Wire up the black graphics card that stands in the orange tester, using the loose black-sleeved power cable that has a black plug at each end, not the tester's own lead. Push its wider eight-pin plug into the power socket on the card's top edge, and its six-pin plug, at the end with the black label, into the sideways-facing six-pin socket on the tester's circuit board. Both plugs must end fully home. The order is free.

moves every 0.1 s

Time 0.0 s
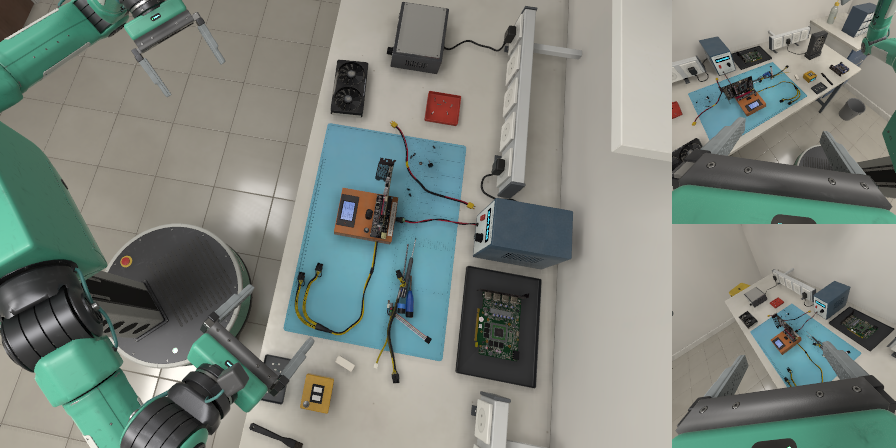C574 R476657262550556567576509436110e430704176 L429670373547562437418503443110e353703445

R498499500 L498499500
hold
R500499501500499500500
R502501501500498500500
R505503502500497501500e503502503
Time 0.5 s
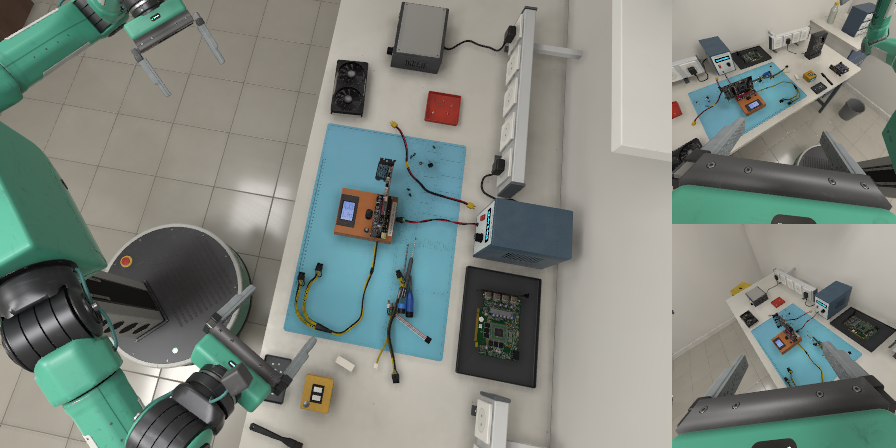C574 R477658262548556568577509437110e430704176 L429669373547562437418503443110e353703445

R508505502500496502500e505503505
R511506503500494502500e505503505
R513508504500493503500e505503504
R515510505500492503500e507504506
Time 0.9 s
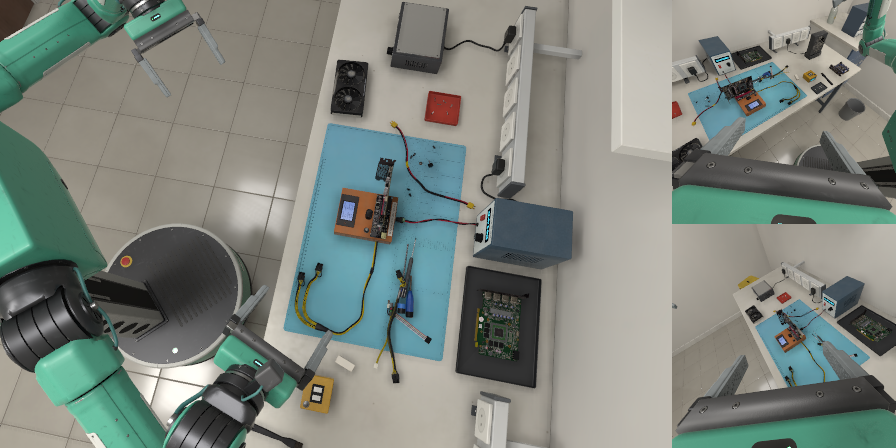C574 R483661263539558572582513445110e432705178 L429670373547562437418503443110e353703445

R518513507501491503500e507506507
R521516508501490503500e508506508
R522518509501490503500e509506509
R523521511502489503500e511506511
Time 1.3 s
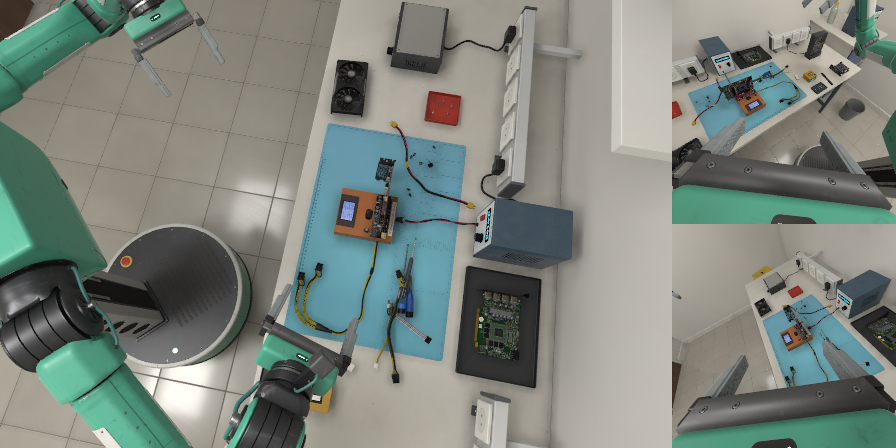C574 R493669266525558577589518458110e436708181 L429669373547562437418503443110e353703445

R524524513502488503500e511506511
R525528515502488503500e512506513
R526531518502488502500e513505514
R525534520503488502500e514505515
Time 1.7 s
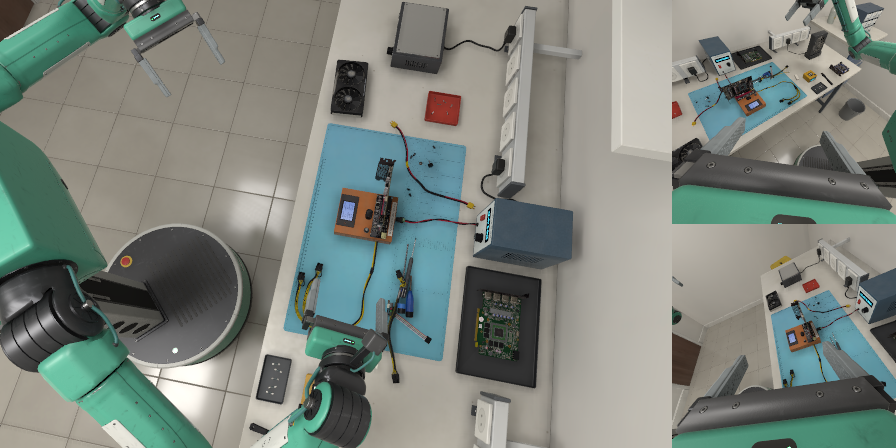C574 R505682273508556582594523475110e441711187 L429669373547562437418503443110e353703445

R525535520503488501500
R524538521502488501500
R523541522502488500500e516502517
R521542522502489500500e515500516
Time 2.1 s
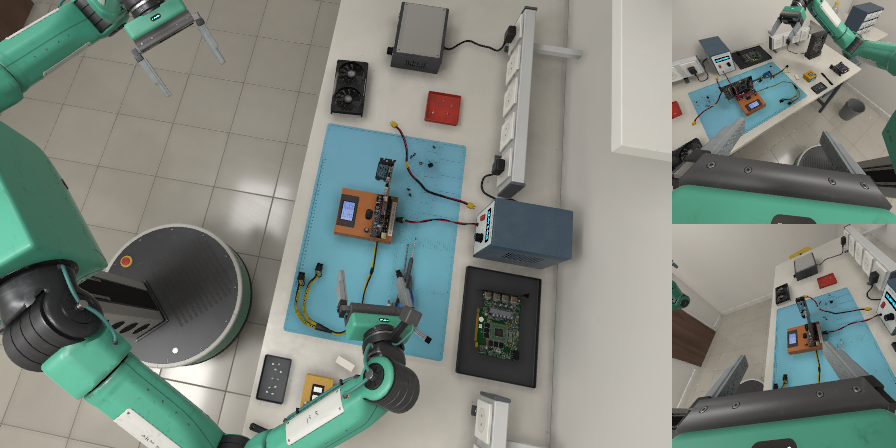C574 R516699282492553584597525494110e447712194 L429670373547562437418503443110e353703445

R520544522502490499500e516500518
R518544521501491498500e516500519
R516544519501491497500e516498518
R515544516500492497500e516496518
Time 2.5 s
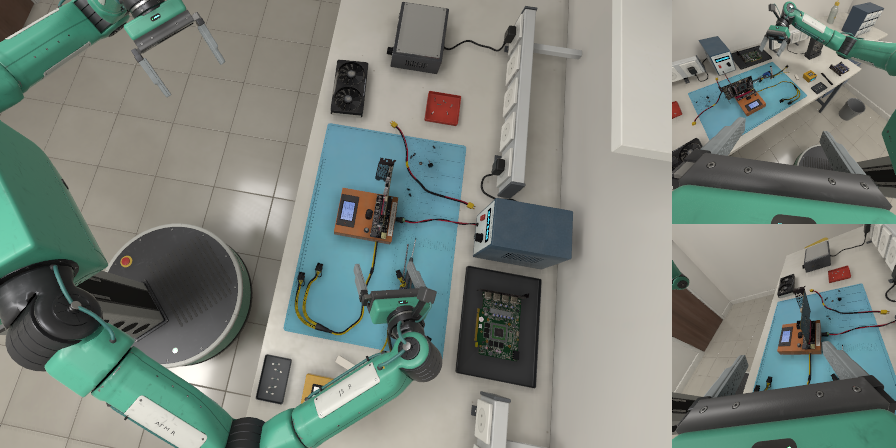C574 R525719290481552583597523508110e454712201 L429670373547562437418503443110e353703445

R514543513499493496500e515495518
R513541510499493495500e515494518
R513538506498494495500e514494517
R512536503497495495500e513494517
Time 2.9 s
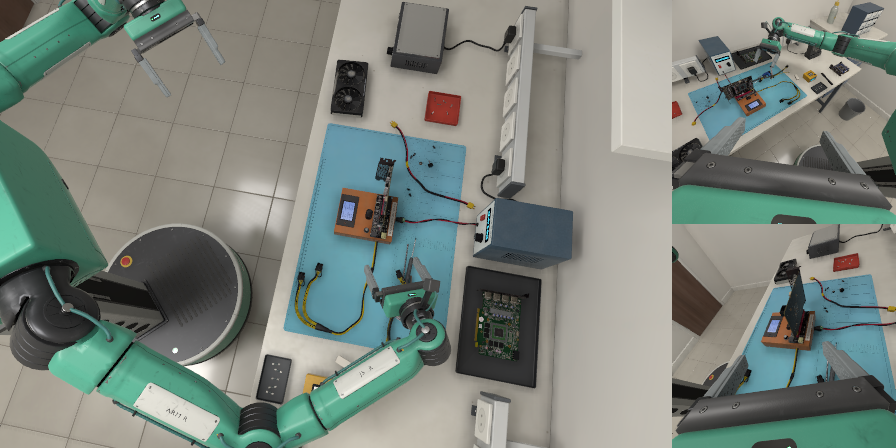C574 R531737293476555580597517517110e460709208 L429670373547562437418503443110e353703445

R511532500497495494500e512493516
R511529498497495494500e512492516
R511525495497496494500e511492514
R511522493496497494500e509492512
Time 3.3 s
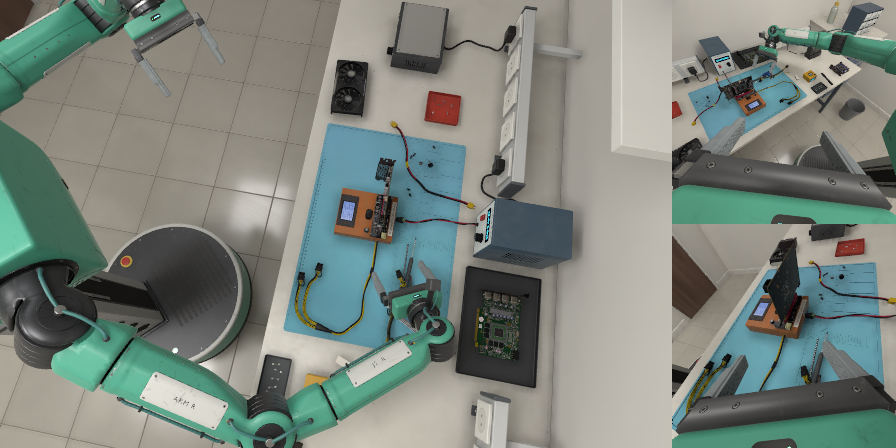C574 R536749292476560576597510523110e465706213 L429670373547562437418503443110e353703445

R511518492496497494500e508492512
R509515492497497494500e507494511
R508512492497498494500e506496509
R507509492497498495500e506495509
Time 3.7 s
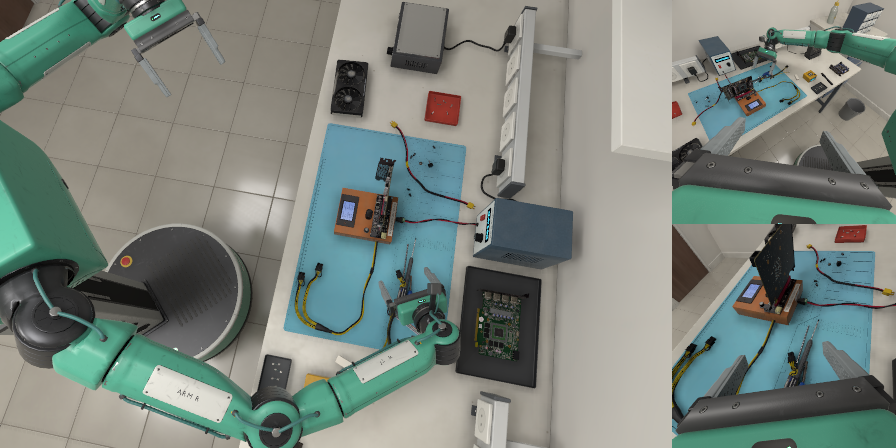C574 R541757288478566572596503527110e467703216 L429669373547562437418503443110e353703445

R505505494498498497500e504494508
R503503495498499498500
R502502497
R500500499499500499500
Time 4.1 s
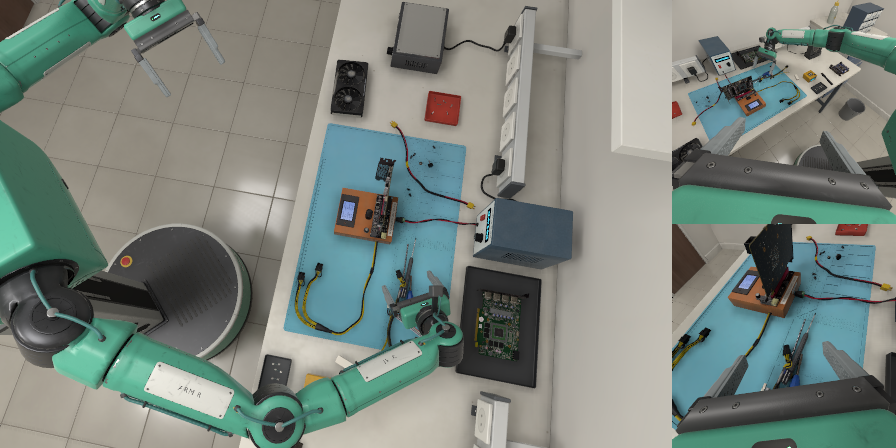C574 R543759286479568570596501528110e468701218 L429670373547562437418503443110e353703445

R499498500500500499500
hold
hold
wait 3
R497498501
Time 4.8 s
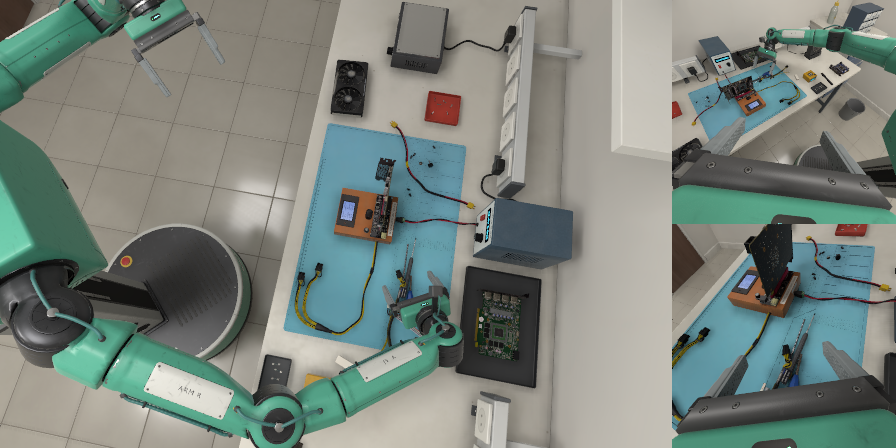C574 R543759286479568570596500528110e468701218 L429670373547562437418503443110e353703445

hold
R497497500
R498498500
hold
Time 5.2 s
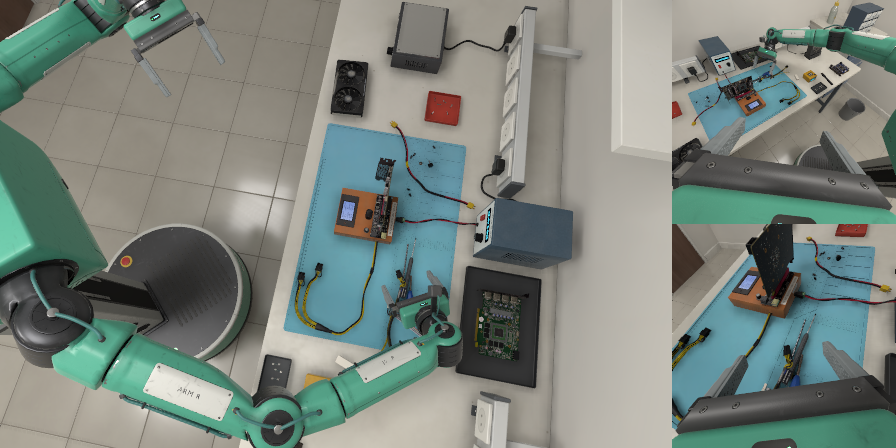C574 R543758286479568570596500528110e468701217 L429669373547562437418503443110e353703445

R498500502500500499460
R495507510502502496460
R492517520505504491460
R490523525506505489460
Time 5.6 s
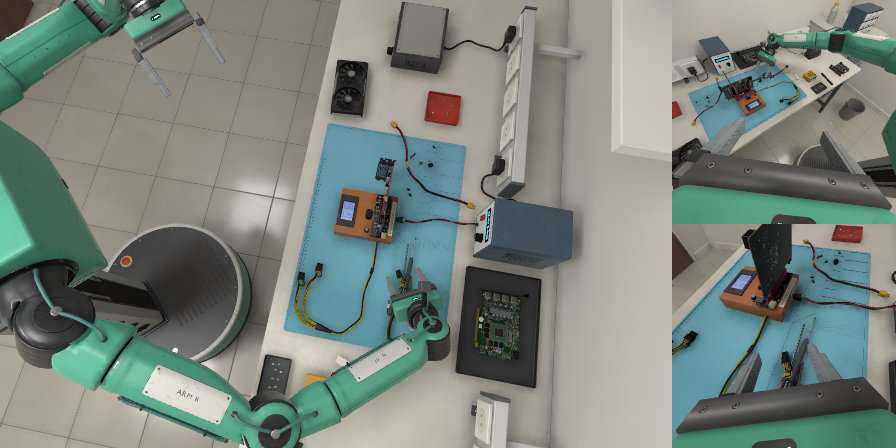C574 R541764292488566574596491524058e466703215 L429670373547562437418503443110e353703445

R491523524506506489460
R494519518504504493476
R495516511502502496500
R497512506
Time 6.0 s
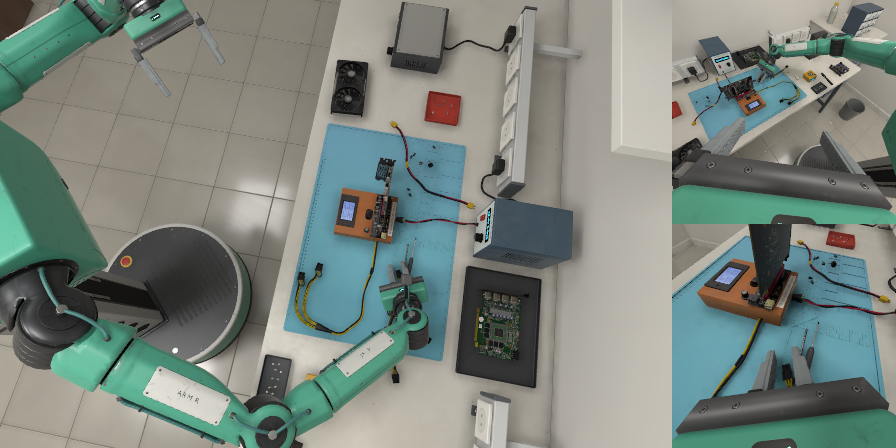C574 R539772299497564577596481519023e463709213 L429670373547562437418503443110e353703445

R497509503
R498506502
R498504501
R498504501
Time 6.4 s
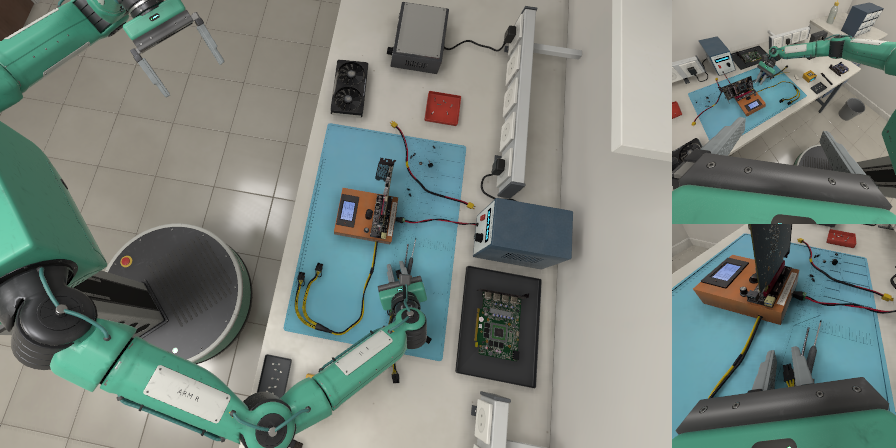C574 R539774299498563577596480519023e463710214 L429669373547562437418503443110e353703445

L500500501
hold
hold
hold
R498501501499498500500
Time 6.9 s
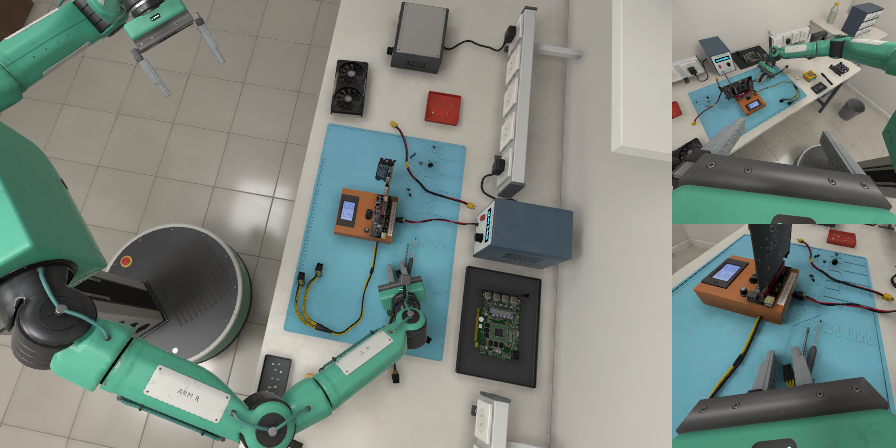C574 R539774299497563577596481519023e463710214 L429670373547562437418503443110e353703445

R498499500499497500500
R498499497
R499498494500499499500
R500498489
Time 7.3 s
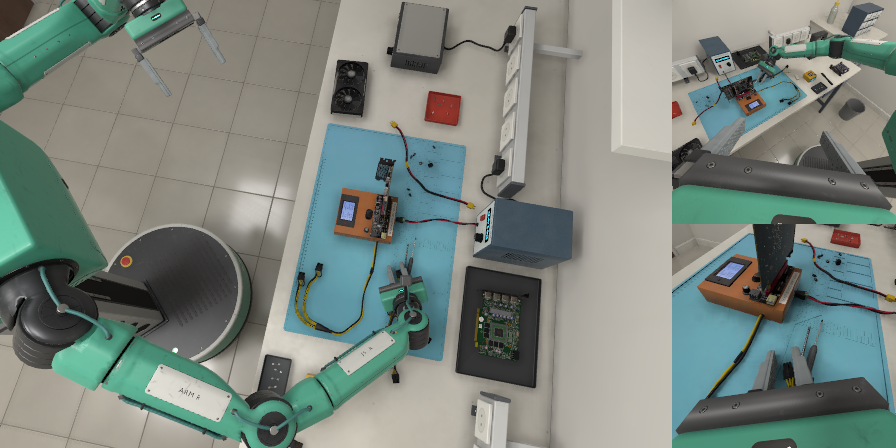C574 R539774298495563577596481522023e463710214 L429670373547562437418503443110e353703445

R501499487
R500499489499500500500
R498500493
R497500496
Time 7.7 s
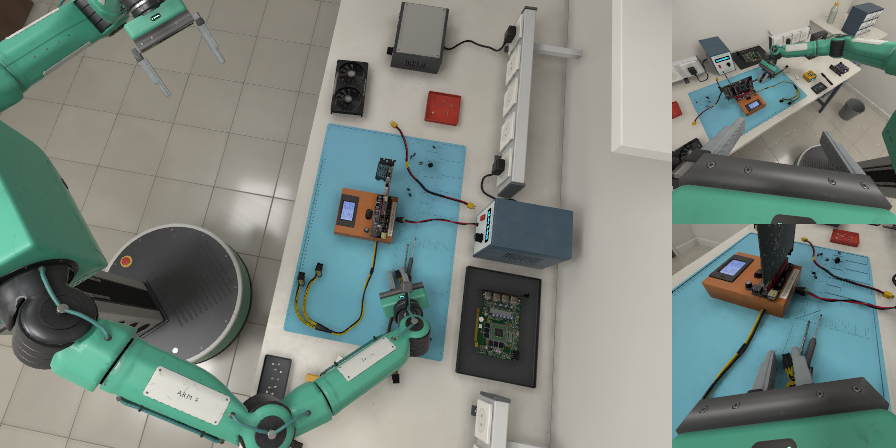C574 R539773295495563577596481522023e463710213 L429669373547562437418503443110e353703445

hold
R499500498
R501500497
R502500495
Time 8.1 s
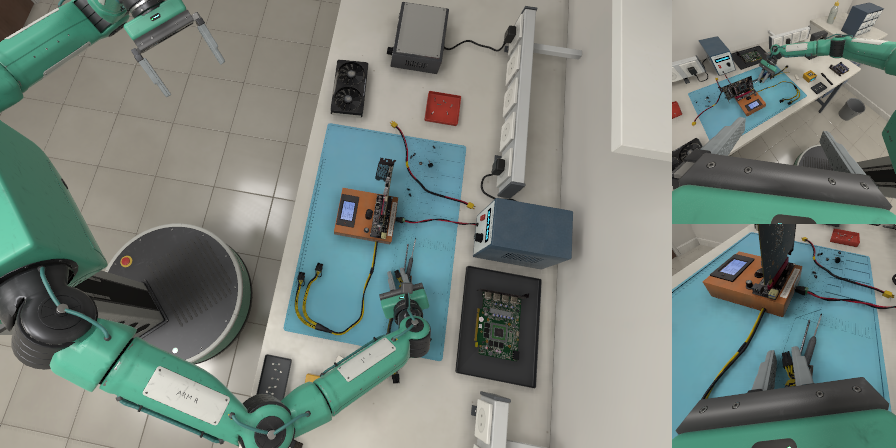C574 R539773294495563577596481522023e463710213 L429669373547562437418503443110e353703445

R502501493
R500501494
hold
hold
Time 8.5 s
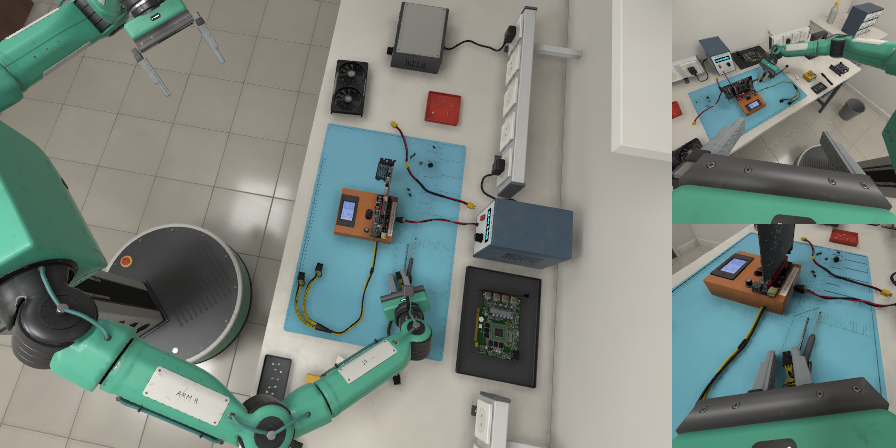C574 R539773293495563577596481522023e462710213 L429670373547562437418503443110e353703445

hold
R498500499
R497499500
R495499500
R493499500
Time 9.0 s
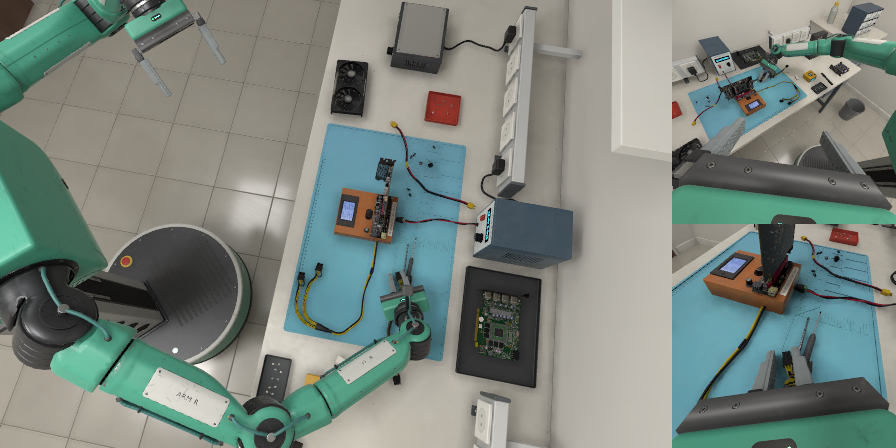C574 R539773293495563577596481522023e462709212 L429670373547562437418503443110e353703445

R494499500
hold
R499499501
R500499500
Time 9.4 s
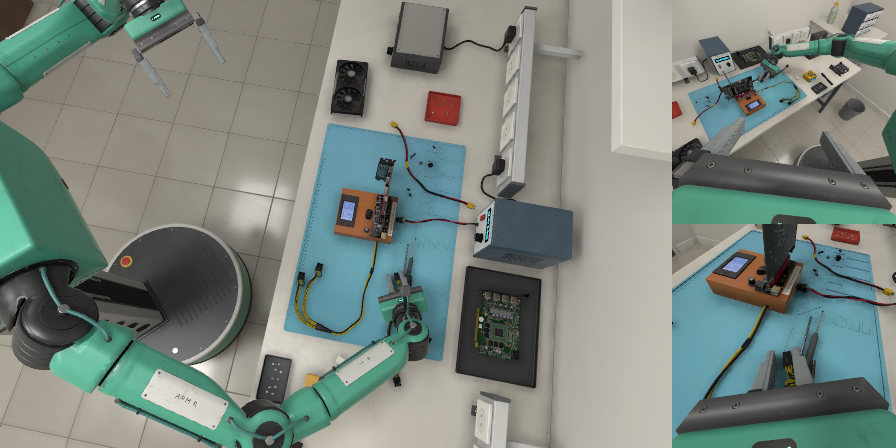C574 R538773292495564577596481522023e462709211 L429669373547562437418503443110e353703445

R501499498
R501500496
R501500496
R501501497
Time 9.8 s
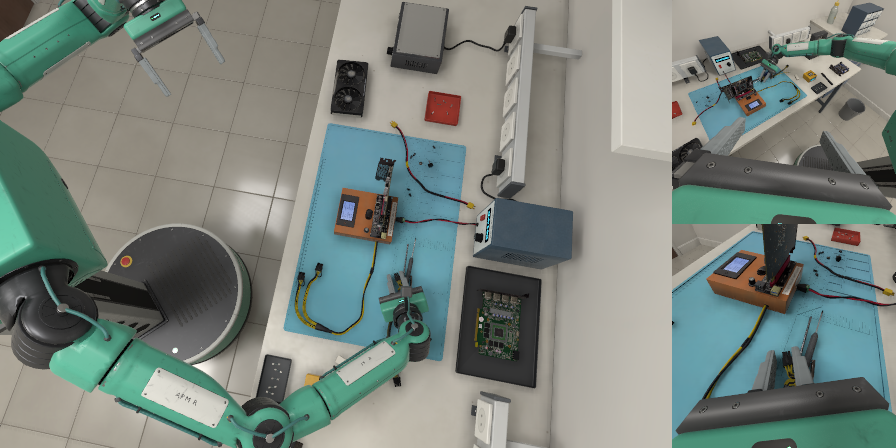C574 R538773292494563577596481522023e462709212 L429670373547562437418503443110e353703445

R501501497
hold
hold
R499499499
R498498500
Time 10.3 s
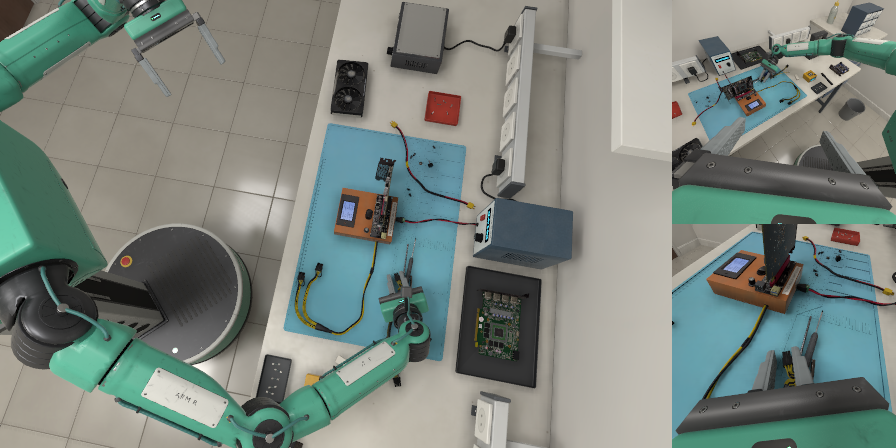C574 R538773292494563577596481522023e462709211 L429670373547562437418503443110e353703445

R496498501
R495498500
hold
hold
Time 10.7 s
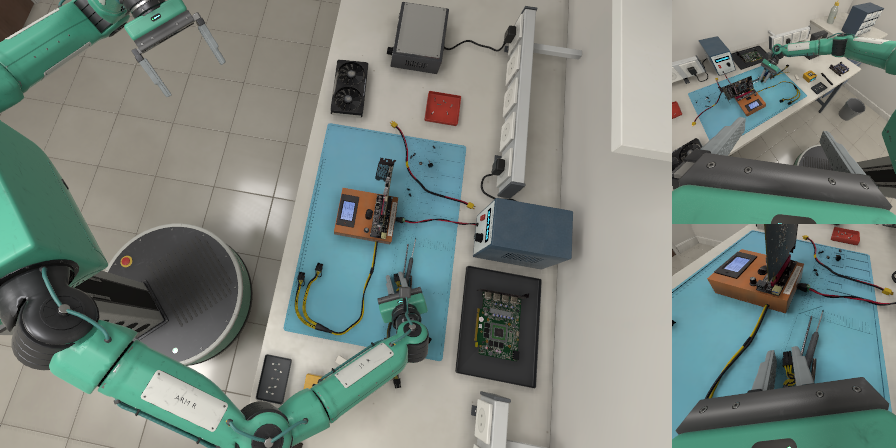C574 R538773292495564577596481522023e461709210 L429669373547562437418503443110e353703445

R499498502
R500498501
R501498499
R501499496
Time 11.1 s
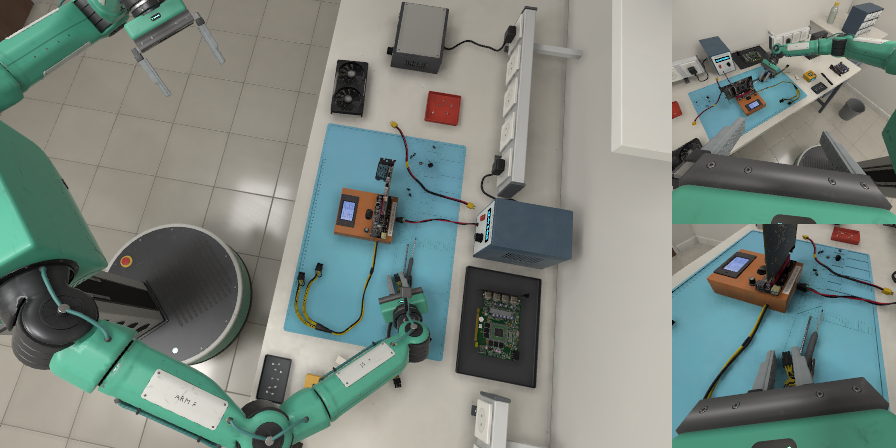C574 R538773291495564577596481522023e462709210 L429670373547562437418503443110e353703445

R500500496
R499501498
hold
hold
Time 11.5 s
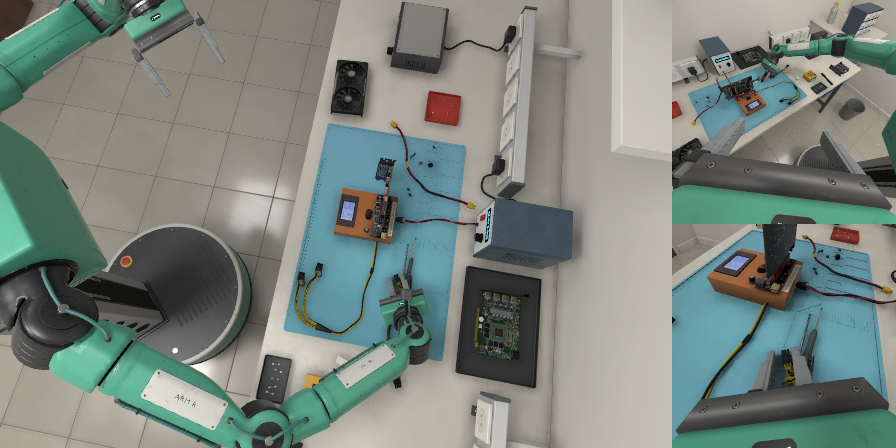C574 R539773290495564577596481522023e462709211 L429669373547562437418503443110e353703445

hold
hold
R498499501
R496498502
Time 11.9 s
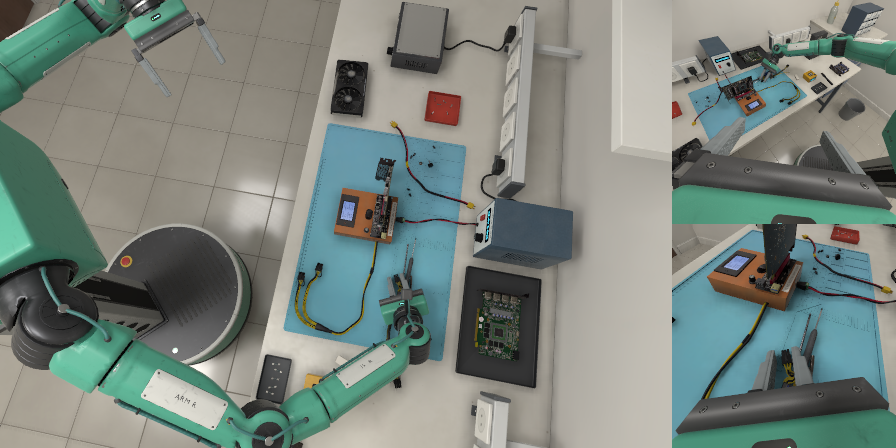C574 R538773291495564577596481522023e462709211 L429670373547562437418503443110e353703445

R493497501
R491497500
R491499499
hold
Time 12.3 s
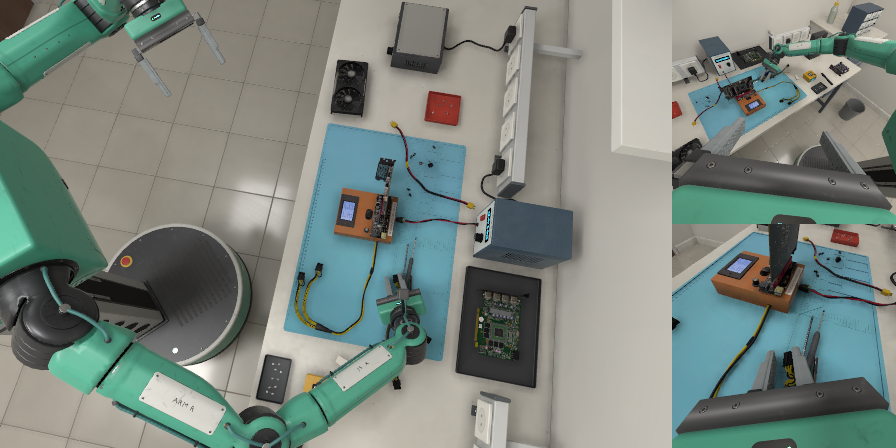C574 R537772291496563577596480521024e461708208 L429669373547562437418503443110e353703445

R496502500
R498502501
R500502501
R502502501
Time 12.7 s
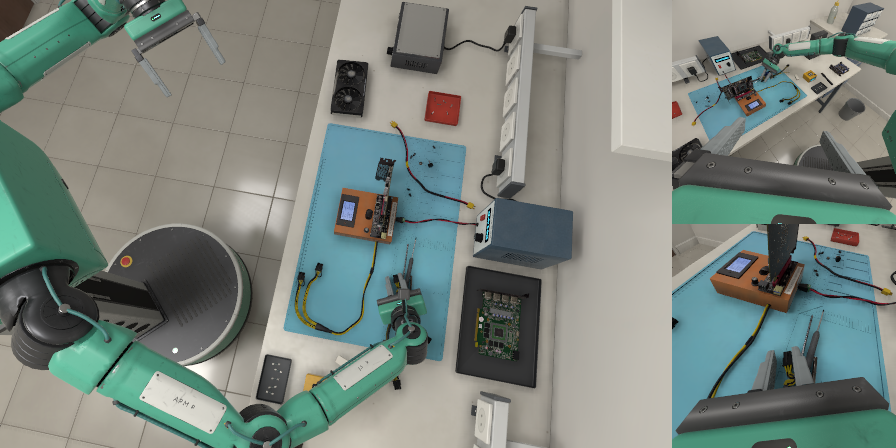C574 R537772291496564577596480522023e461708209 L429670373547562437418503443110e353703445

R502500498
R501499495
R500499495
R499501497
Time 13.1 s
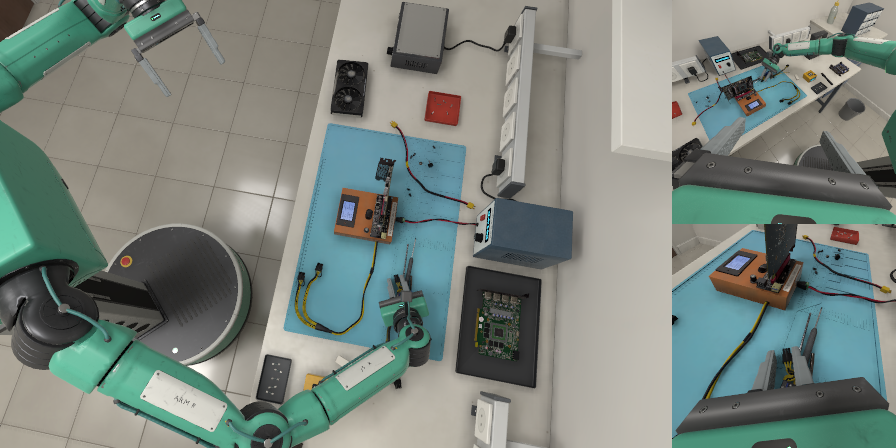C574 R538773289495564577596481522023e461709210 L429669373547562437418503443110e353703445

hold
hold
hold
R498500500500500500477 L514515495499496501460
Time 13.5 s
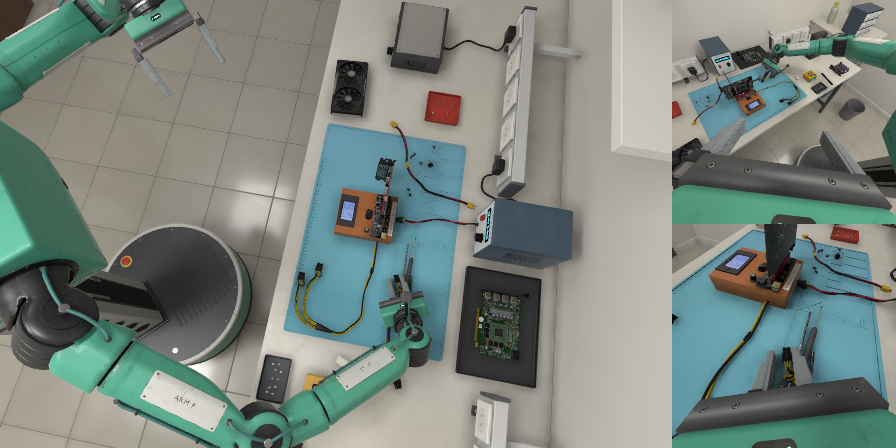C574 R538773289495564577596481522023e461709210 L429669373547562437418503443110e353703445

L530532490498491502460
R497501500 L538539487498489502460
L537538488499489501460
L537538488498489502460
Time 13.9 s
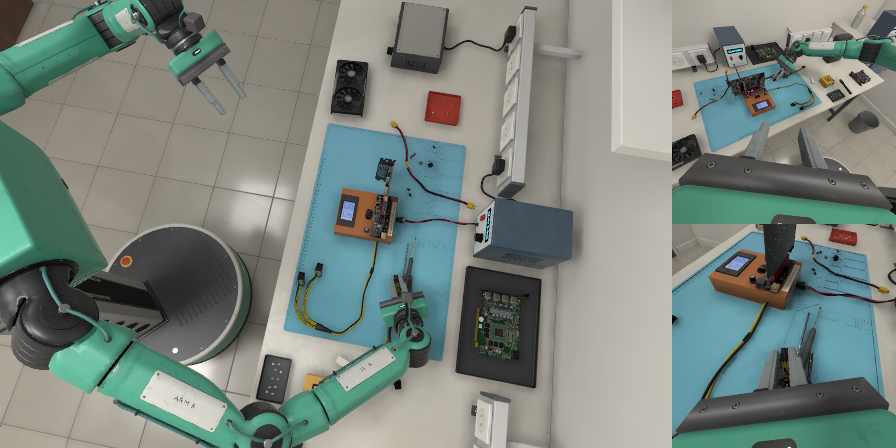C574 R539773289495563577596481522013e461709210 L444684368553562443427499432042e357710440

L536537489498489502460
R497499500 L537537489498489502477
R496495500 L537538488499489502500
R494480504500502502500e501488493 L537538488499489501500
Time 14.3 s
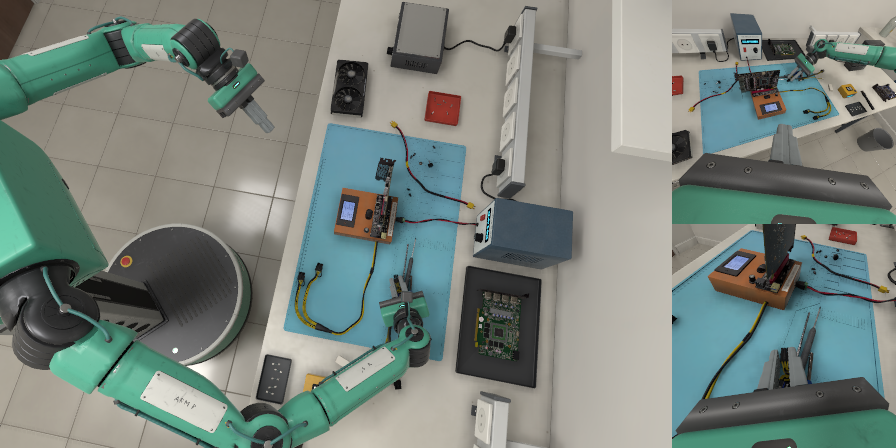C574 R539772289496564577596481521013e461708209 L463703362560563450440494420000e363717432

R491462509502504503500 L536537489498489501500
R488454514504508505500 L535537489498489502500
R486458519505511507500 L536537489498489502500
R483466525506512508500 L538539489498489502500e517516469
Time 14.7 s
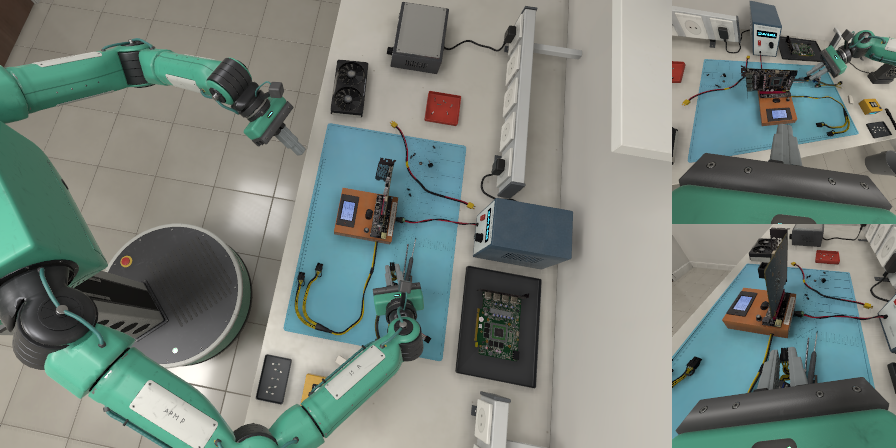C574 R534756295500560580599487510014e459700201 L477717358564563457452490413000e369724422

R480474529506512507500 L538538490498489501500
R476484533506512507500 L537538489499489501500
R475494533506511507500 L536536489499489502500
R480512525504508505500 L536537489498489502500
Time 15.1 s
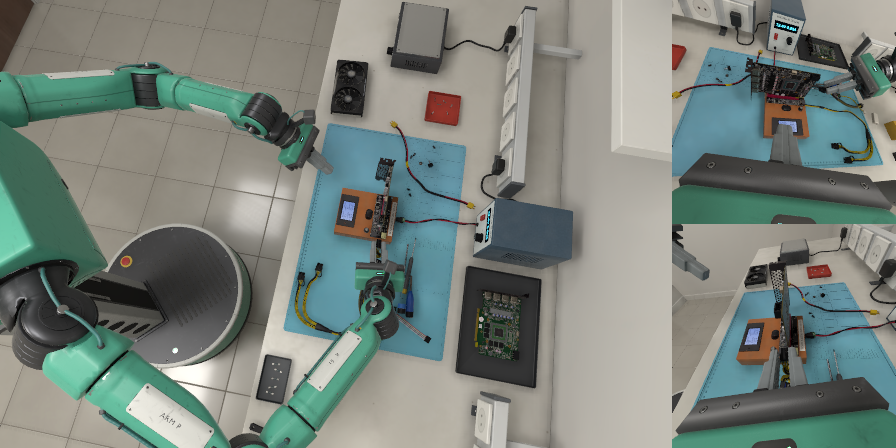C574 R524750310509552585600499490014e458698198 L495736352568565466468486406000e376729409

R487528515502504502500 L537537490498488501500
R494529506 L537536490498489501500
R497522501501501500500 L536534490498489502500
R498514500 L531529493499491502500
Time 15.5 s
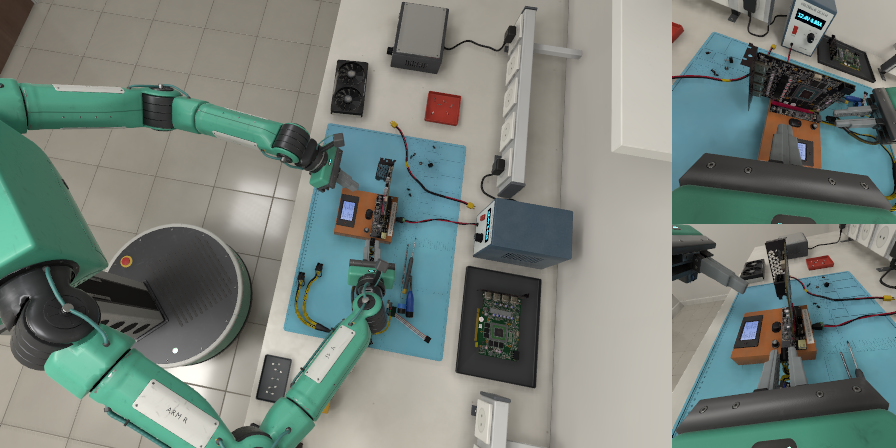C574 R522762312511551585599500487014e457704200 L512752347570566475483482403000e385730394

R498509500 L524522495499493501500e518490475
L517515498499494500500e514488485
L511509500500496500500e511489490
L504504501500498500500e507493494
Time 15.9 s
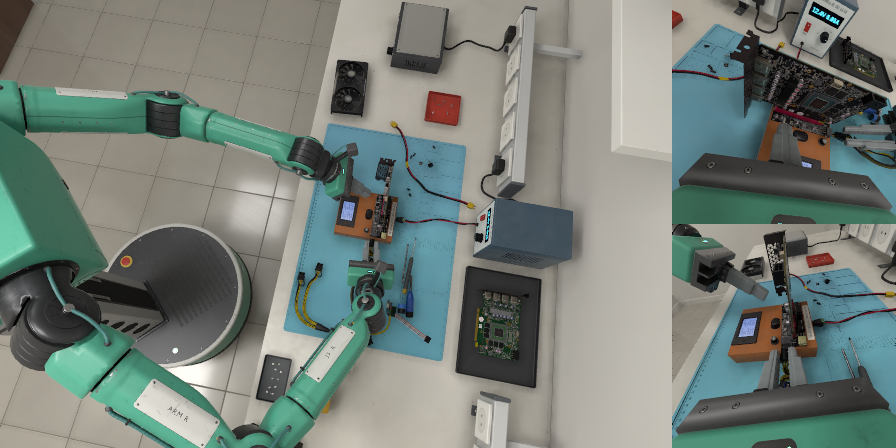C574 R522764312511551585599500487014e457706201 L519759346571567479490481402000e390726387

R498499500 L500500500
hold
hold
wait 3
L497498500
